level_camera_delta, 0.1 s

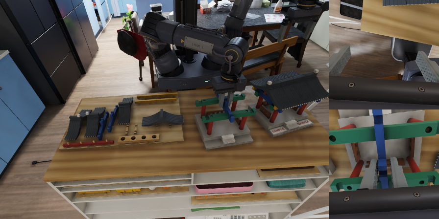R 202 503 560, -1 100 1, -99 -1 -13, 20. L 538 363 809, 0 100 0, -99 0 -14, 110. Base. Camera 650, -5 68 73, 100 8 0

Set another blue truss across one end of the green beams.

R501494500 B500500500
